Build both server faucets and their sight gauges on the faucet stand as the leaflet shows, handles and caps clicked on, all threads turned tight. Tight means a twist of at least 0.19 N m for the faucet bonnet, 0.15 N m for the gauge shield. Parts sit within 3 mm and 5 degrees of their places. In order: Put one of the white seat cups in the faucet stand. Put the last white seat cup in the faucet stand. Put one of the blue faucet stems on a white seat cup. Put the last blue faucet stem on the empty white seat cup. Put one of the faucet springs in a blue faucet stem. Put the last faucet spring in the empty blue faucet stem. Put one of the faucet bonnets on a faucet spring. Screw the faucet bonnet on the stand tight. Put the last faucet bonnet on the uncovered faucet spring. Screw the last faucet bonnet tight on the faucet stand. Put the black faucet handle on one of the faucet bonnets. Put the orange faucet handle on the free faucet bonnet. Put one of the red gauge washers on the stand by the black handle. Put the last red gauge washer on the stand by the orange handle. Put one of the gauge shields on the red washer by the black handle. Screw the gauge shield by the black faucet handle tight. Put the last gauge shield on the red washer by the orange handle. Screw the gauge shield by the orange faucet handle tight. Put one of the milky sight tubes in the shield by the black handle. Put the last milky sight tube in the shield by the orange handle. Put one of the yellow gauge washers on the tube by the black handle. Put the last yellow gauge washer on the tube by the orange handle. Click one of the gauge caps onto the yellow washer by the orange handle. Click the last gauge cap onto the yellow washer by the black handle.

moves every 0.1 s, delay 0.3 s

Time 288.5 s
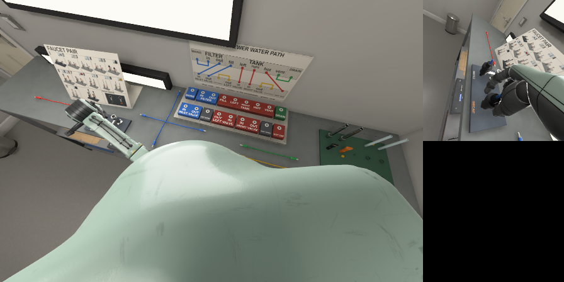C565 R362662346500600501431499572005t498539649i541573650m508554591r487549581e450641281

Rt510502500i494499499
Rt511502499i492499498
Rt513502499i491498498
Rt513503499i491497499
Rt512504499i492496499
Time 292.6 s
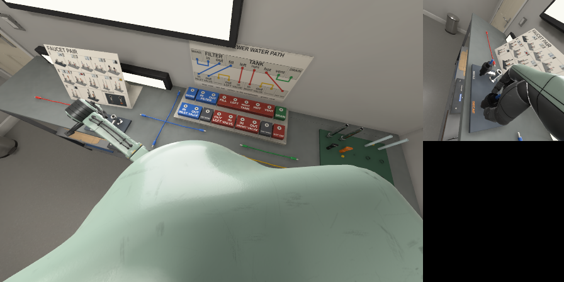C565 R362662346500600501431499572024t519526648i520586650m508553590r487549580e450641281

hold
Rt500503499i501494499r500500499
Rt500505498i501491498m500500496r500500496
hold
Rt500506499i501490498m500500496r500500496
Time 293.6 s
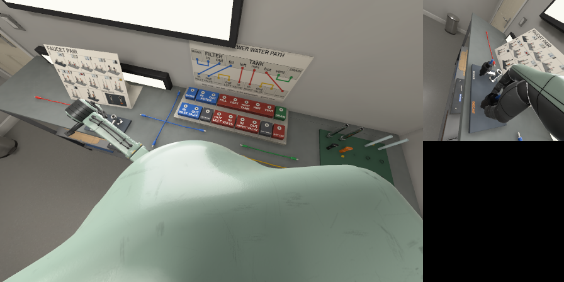C565 R362662346500600501431499572017t519531649i520581650m509553583r487549574e450641281

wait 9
Rt500502499i500498499m500500502r500500501
Rt500496500i500504500m500500503r500500503
Rt498495500i502504500m500500504
Rt491498500i509502500m500500503r500499503
Rt483504500i516496500m500500503r500499503
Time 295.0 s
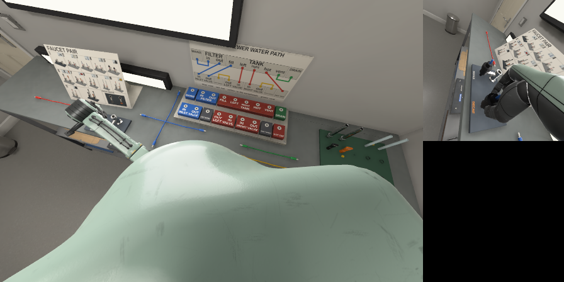C565 R362662346500600501431499572018t519530648i520582650m509553581r487550571e450641281

Rt481509500i518491500
Rt487510500i512490500m500500502r500500502
Rt496509500i503492500
Rt504509500i497492499m500500501r500500501
Rt507509500i495492499m500500501r500500501
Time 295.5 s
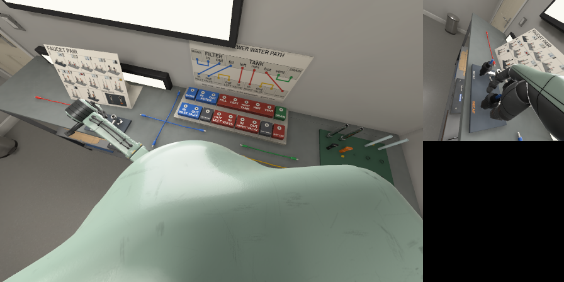C565 R362662346500600501431499572014t500532649i539579651m509553585r487549576e450641281

Rt507505500i496495499
Rt507503500i495496499r500500501
Rt508502500i494497498m500501501
Rt510502499i493498498
Rt511502499i492498498
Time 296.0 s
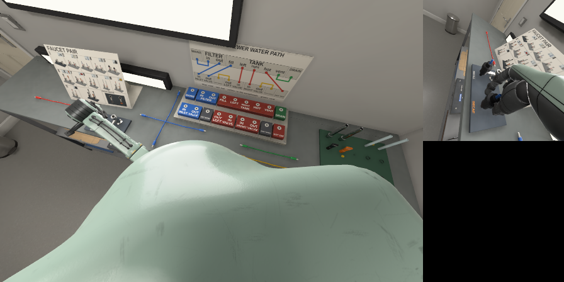C565 R362662346500600501431499572004t500539649i538572651m509553587r487549578e450641281

Rt513503499i491498498
Rt512504499i491496498
Rt512505499i493495499
Ri495494499r500500501
Rt505499500i497501500
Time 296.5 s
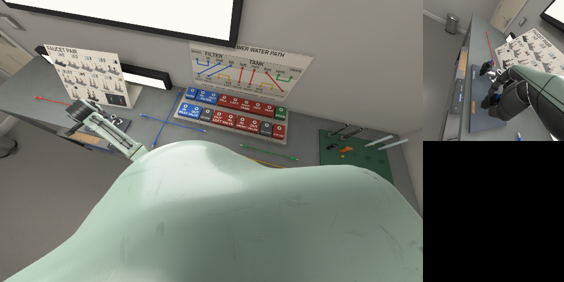C565 R362662346500600501431499572015t510533649i528580651m509553588r487549578e450641281

Rt502496499i498504499
Rt501495499i500504499
Rt495497500i506502500
Rt486502500i513498500
Rt481508500i518492500m500500501
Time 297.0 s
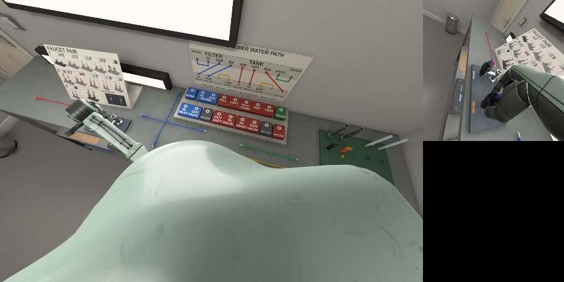C565 R362662346500600501431499572021t519529649i520584650m509554588r487549579e450641281

Rt483510500i515490500
Rt493510500i507491500
Rt502509500i499492499
Rt507509500i495492499
Rt507505500i495494499
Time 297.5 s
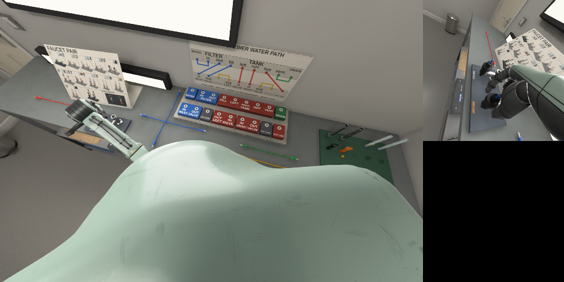C565 R362662346500600501431499572012t497534649i541577651m509553589r487549579e450641281

Rt507504500i496496499
Rt507503500i495497499
Rt509502500i494498499
Rt511502499i492498498
Rt512502499i491498498
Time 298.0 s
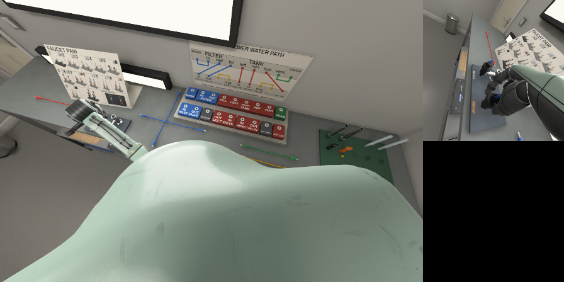C565 R362662346500600501431499572005t501539649i538573651m509554589r487549579e450641281

Rt513503499i491497498
Rt513505499i492495499
Rt511506498i494494498
Rt505499500i495500500
Rt503497500i498503500
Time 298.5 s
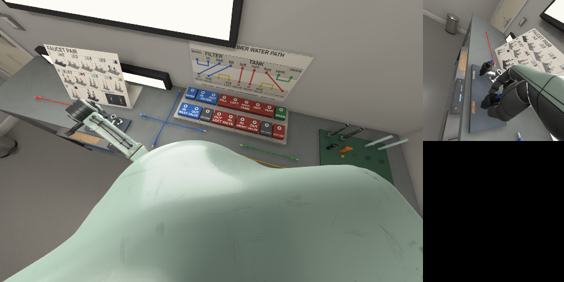C565 R362662346500600501431499572016t512532649i526580651m509554589r487549579e450641281

Rt501495500i499504500
Rt497497500i503503500
Rt489500500i510500500
Rt483506500i517495500
Rt482510499i517491499
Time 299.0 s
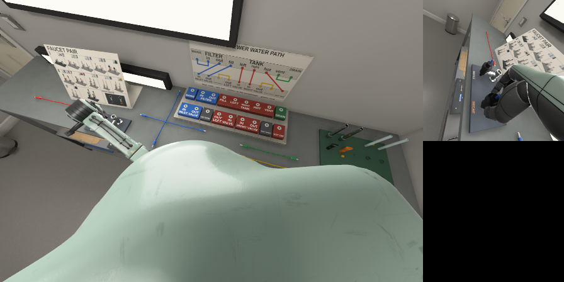C565 R362662346500600501431499572022t519527649i520584651m509554589r487549579e450641281

Rt489510499i511490499
Rt498509500i502491499
Rt505509500i496492499
Rt507508500i495492499
Rt507504500i496496499
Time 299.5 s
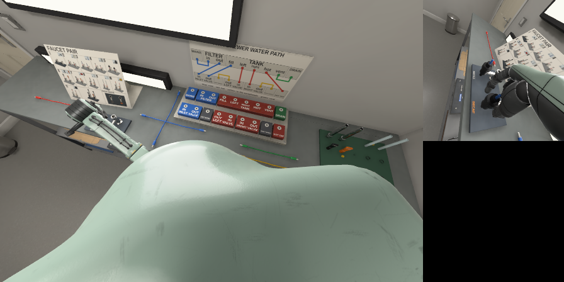C565 R362662346500600501431499572009t497536648i541575650m509554589r487549579e450641281

Rt507503500i495497499
Rt509502500i494498499
Rt510502500i493498499
Rt512502499i492498498
Rt513503499i491497498
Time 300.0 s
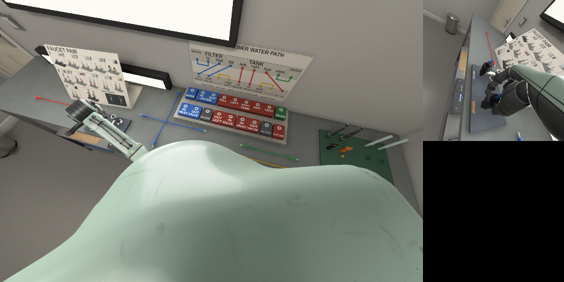C565 R362662346500600501431499572006t501538649i537574651m509554589r487549579e450641281

Rt513504498i491496498
Rt511506498i492495498
Rt508507498
Rt503498500i497501500
Rt502495500i499504500
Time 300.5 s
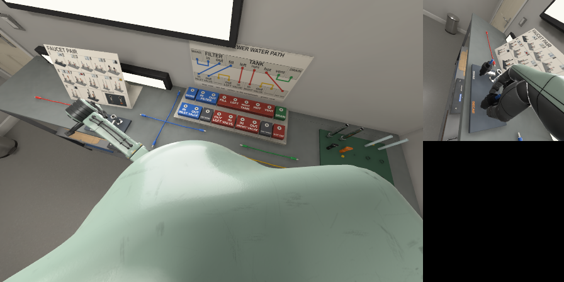C565 R362662346500600501431499572017t515531649i524581651m509554589r487549579e450641281

Rt500495500i501504500
Rt493498500i507502500
Rt485503500i515497500
Rt481509500i518492500
Rt486511500i514490500
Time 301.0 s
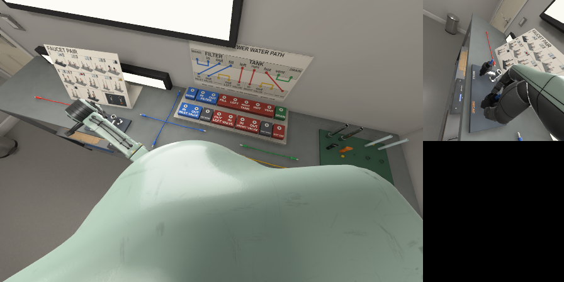C565 R362662346500600501431499572023t519527649i521585650m509554589r487549579e450641281

Rt494510500i505491500
Rt503509500i498491499
Rt506509499i494492498
Rt507505500
Rt507504500i496496499
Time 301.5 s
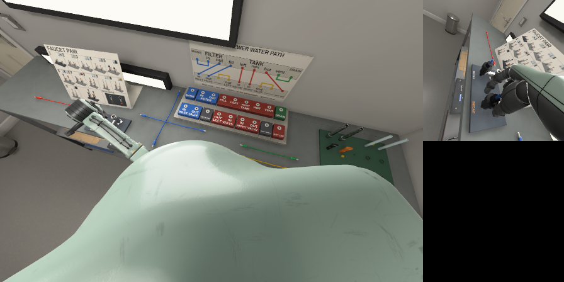C565 R362662346500600501431499572007t498538649i541574651m509554589r487549579e450641281

Rt508502500i495497499
Rt510502500i494498499
Rt511502499i492498498
Rt512502499i491498498
Rt513504498i491497498
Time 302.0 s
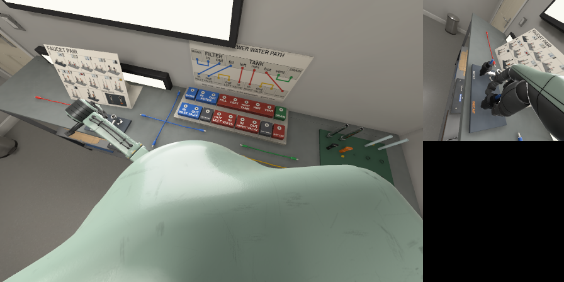C565 R362662346500600501431499572008t502537649i536574651m509554589r487549579e450641281

Rt512505499i491495499
Rt510506499
Rt505499500i496500500
Rt502496499i498503499
Rt501495499i500504499
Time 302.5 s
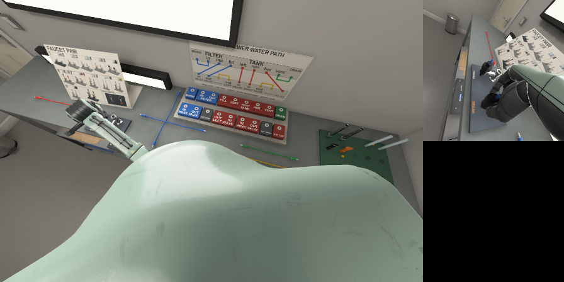C565 R362662346500600501431499572017t516531649i523581651m509554589r487549579e450641281

Rt496497500i504503500
Rt488501500i512499500
Rt482507500i518494500
Rt483510500i517490500
Rt491510500i509491500
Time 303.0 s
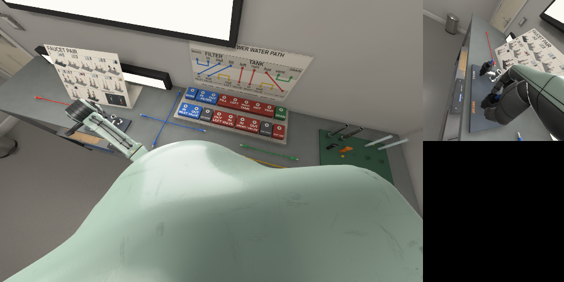C565 R362662346500600501431499572024t516526649i523585650m509554589r487549579e450641281

Rt499509500i500491499
Rt505509500i495492499
Rt506508500i494493499
Rt507504500i496496499
Rt507503500i496496499
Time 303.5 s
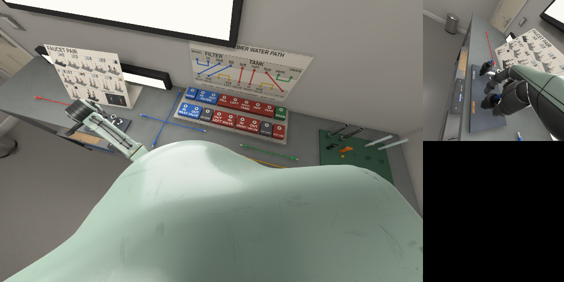C565 R362662346500600501431499572005t499539649i540572650m509554589r487549579e450641281

Rt509502500i495497498
Rt510502499i494498498
Rt511502499i493498498
Rt511503499i492497498
Rt511504499i492496498
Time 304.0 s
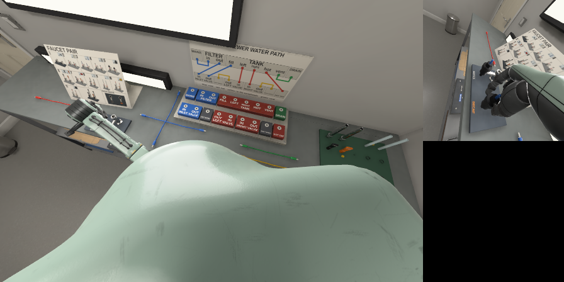C565 R362662346500600501431499572008t502537649i536575651m509554589r487549579e450641281

Rt510505499i494495499
Ri496494499
Rt502498500i499502500
Rt500495500i500504500
Rt498496500i502504500
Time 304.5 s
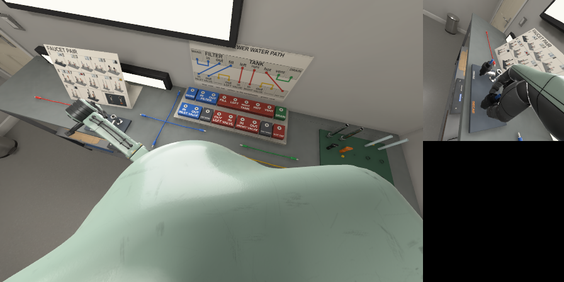C565 R362662346500600501431499572016t514531649i525581651m509554589r487549579e450641281

Rt492499500i507500500
Rt487505500i513495500
Rt485509500i514492500
Rt490510499i509491499
Rt498509499i502492499
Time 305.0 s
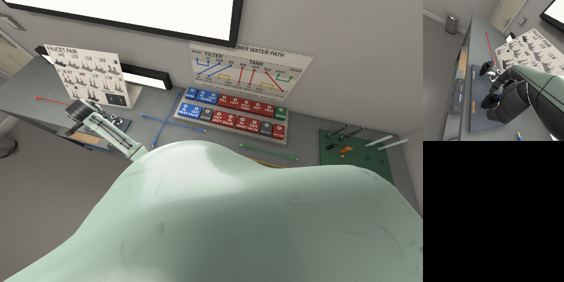C565 R362662346500600501431499572022t509528649i530584651m509554589r487549579e450641281

Rt505509500i497492499
Rt507508500i495492499
Rt507504500i496495499
Ri496496499
hold
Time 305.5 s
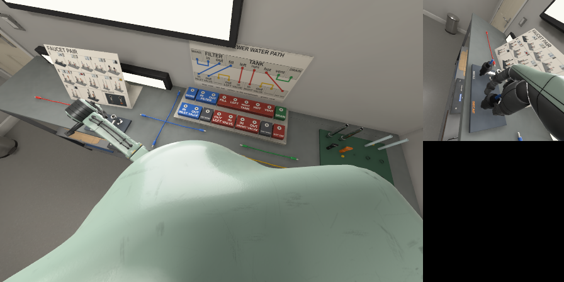C565 R362662346500600501431499572003t499540649i540572650m509554589r487549579e450641281

Ri497496499
Rt507504500i497497498
Rt507503500
Ri497497498
Ri496496499
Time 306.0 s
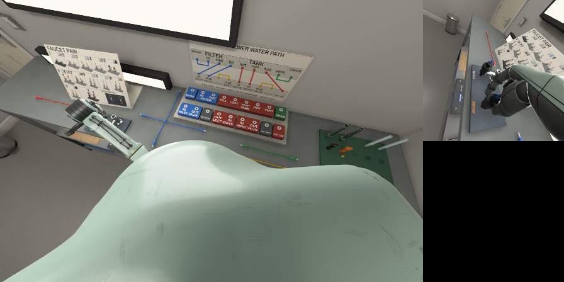C565 R362662346500600501431499572005t501539648i538572651m509554589r487549579e450641281

Rt506504500
Rt504505500i498495499
Rt500501500i501499499
Rt497497500i503503500
Rt498496500i502504500
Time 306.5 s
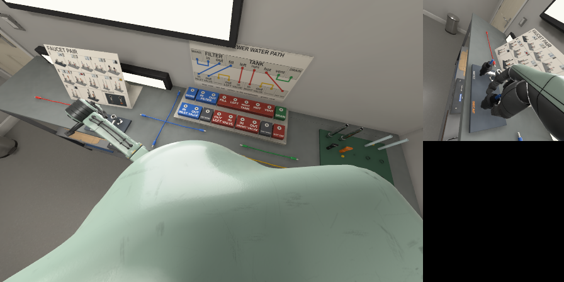C565 R362662346500600501431499572008t503537648i535575651m509554589r487549579e450641281

Rt503494500i497506500
Rt510493500i490507500
Rt515493500i485506500
Rt501500500i499500500
Rt500501500i499500500
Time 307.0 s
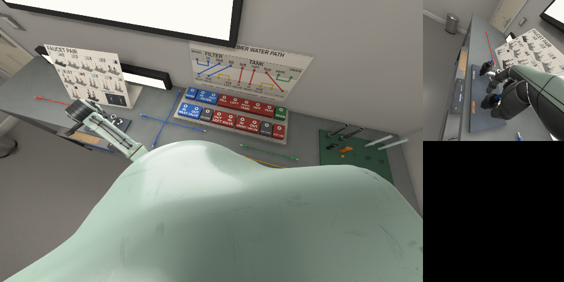C565 R362662346500600501431499572016t503532649i535581650m509554589r487549579e450641281

Rt507499500i495502500m499499501
Rt510497500r500500501
Rt507507500i493502500
Rt502507500i497497500
Ri499493500
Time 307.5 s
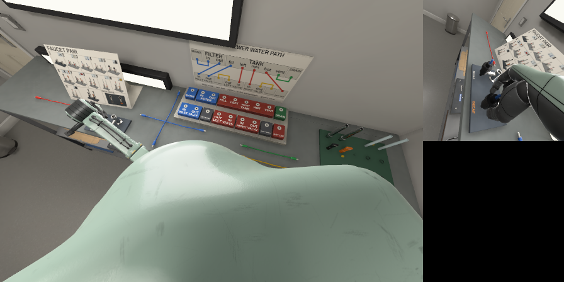C565 R362662346500600501431499572022t515528649i524585651m508553589r487549579e450641281

Rt500500499i500492499
Rt500502499i500496499
Rt501509498i501492498m500500499r500500499
Rt502516497i502488497m500500496r500500496
Rt502519495i502484496
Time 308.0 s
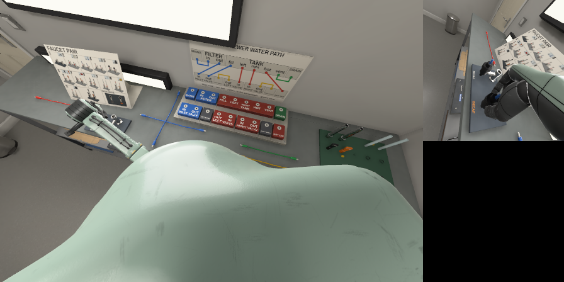C565 R362662346500600501431499572018t519531649i520582651m508553590r487549580e450641281

Rm500500496r500500496
Rt501517496m500500496r500500497
Rm500500496r500500497
Rm500500496r500500497
Rm500500496r500501497
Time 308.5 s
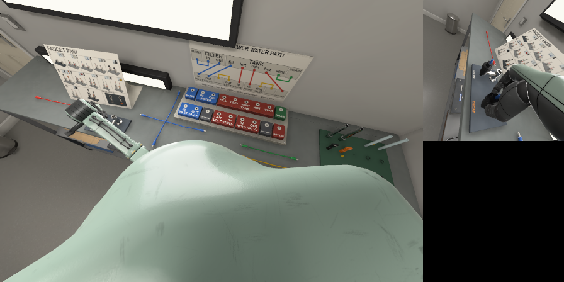C565 R362662346500600501431499572015t519533649i520582650m508553585r487549575e450641281

hold
Rm500500497r500501497
hold
Rm500501497r500501497
hold
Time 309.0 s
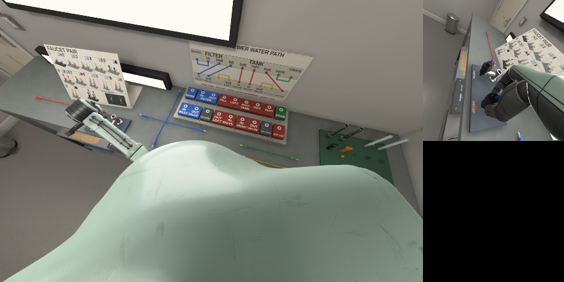C565 R362662346500600501431499572015t519533649i520581650m508553579r487550571e450641281

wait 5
Rt501514497i502487497m500500501r500500501
Rt500500499i500500499m500500502r500499502
Rt499495500i500505500m500500503r500499503
Rt494497500i506504500m500500503r500499503
Rt486501500i513499500m500500503
Rt482507500i518493500r500500502
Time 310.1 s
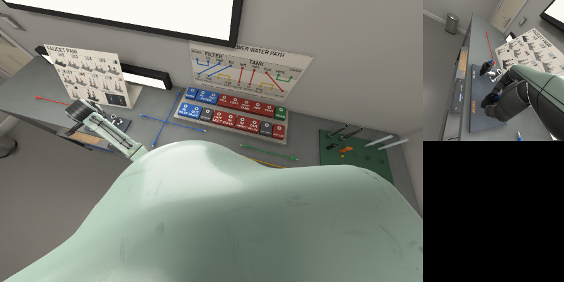C565 R362662346500600501431499572017t519532649i520582650m508554576r487551568e450641281

Rt484510499i515490500m500500502r500500502
Rt494511500i506490500
Rt505513500i497488498m500500502
Rt513516499i492485496r500500501
Rt515511500
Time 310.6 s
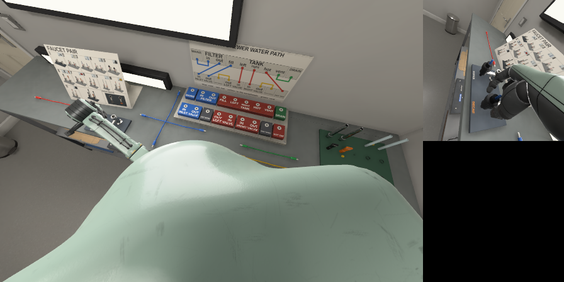C565 R362662346500600501431499572013t500534649i539579650m508554581r487550572e450641281

Ri493489497r500500501
Rt514510499i492489496m500500501
Rt515511498i492489496
Rt516512497i492489495
Rt516514496i491489495
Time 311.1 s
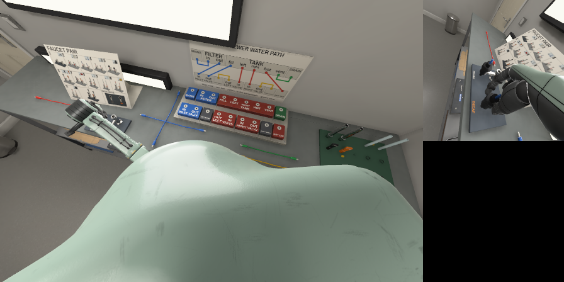C565 R362662346500600501431499572005t502539649i538573650m508554582r487550574e450641281

Rt516515496i492488495r500500501
Rt514516495i493486495
Rt512517495i495485496
Rt505500499i495501500
Rt504498500i498504500
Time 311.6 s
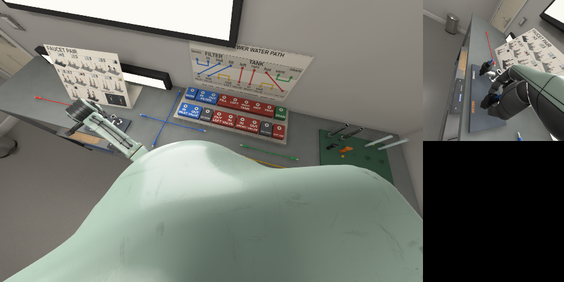C565 R362662346500600501431499572014t512533650i527580650m508554583r487550574e450641281

Rt503496500i499505500
Rt499498500i503503500
Rt490500500i510500500
Rt483506500i516495500
Rt483510500i517491500
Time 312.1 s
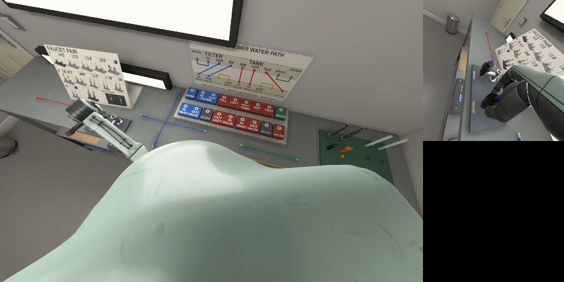C565 R362662346500600501430499572020t518530649i520584650m508554583r487550575e450641281

Rt490511499i510490499
Rt501512499i500488498
Rt510515500i493486497
Rt513516499i492485496
Rt515510500i494489497
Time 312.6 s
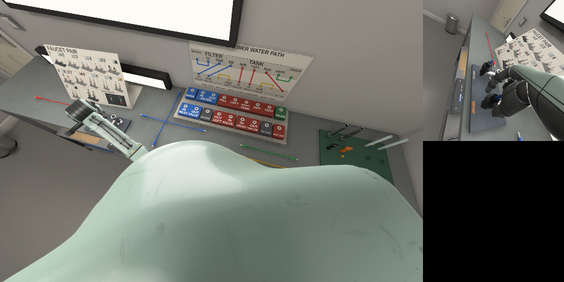C565 R362662346500600501431499572009t498537649i540577650m508554583r487550575e450641281

Ri493490496
Rt515510499i492490496
Rt516511497i491490495
Rt518512497i491490496
Rt519513496i492490495
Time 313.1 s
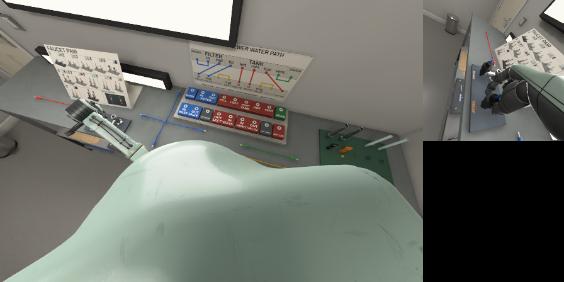C565 R362662346500600501431499572005t502539649i537573650m508554583r487550575e450641281

Rt519514496i493489496
Rt519516496i494487496
Ri495486496
Rt511498501i495504500
Rt510495501i497506500
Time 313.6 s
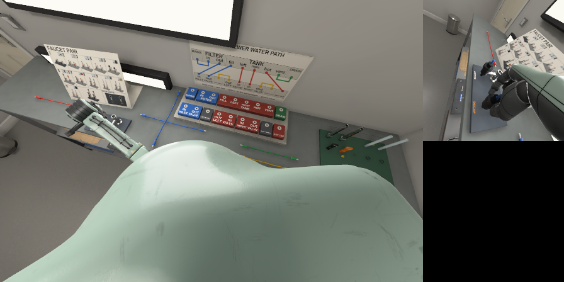C565 R362662346500600501430499571012t506534648i527578650m508554583r487550575e450641281

Rt508496500i499506500
Rt496499500i507502500
Rt485503500i514497500
Rt482509500i518492500
Rt486511499i513490499
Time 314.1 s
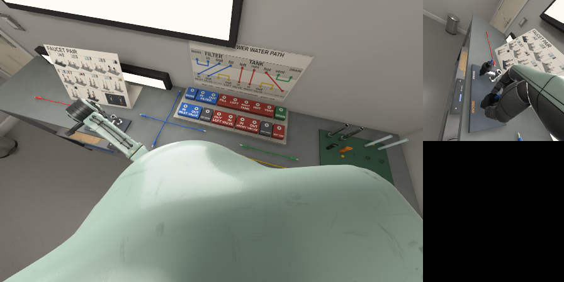C565 R362662346499600501430499572021t518529649i521585650m508554583r487550575e450641281

Rt496511499i504490499
Rt507513500i495487498
Rt513515499i492485496
Rt515510500i493489497
hold
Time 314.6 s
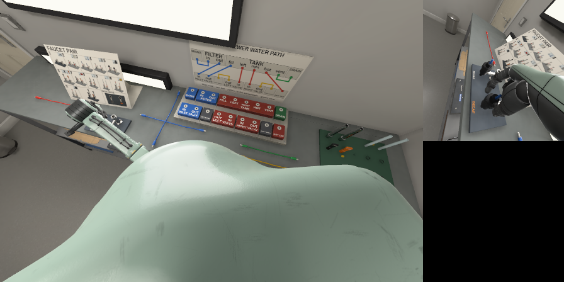C565 R362662346500600501431499572006t498539649i540575650m508554583r487550575e450641281

Rt515509499i493490496
Rt517510499i492490496
Rt518510498i491490496
Rt520511498i491490496
Rt523511498i492490496
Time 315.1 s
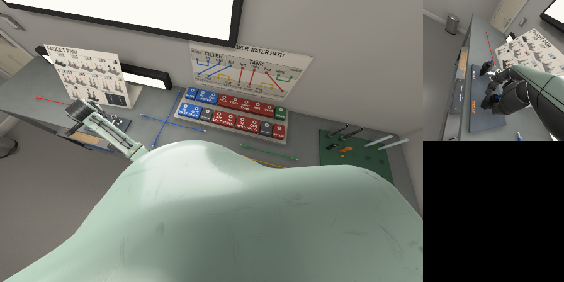C565 R362662346500600501430499572004t500540648i536573650m508554583r487550575e450641281

Rt524513498i492488496
hold
Rt517512498i497487496
Rt513503499i499495498
Rt513493501i499505500
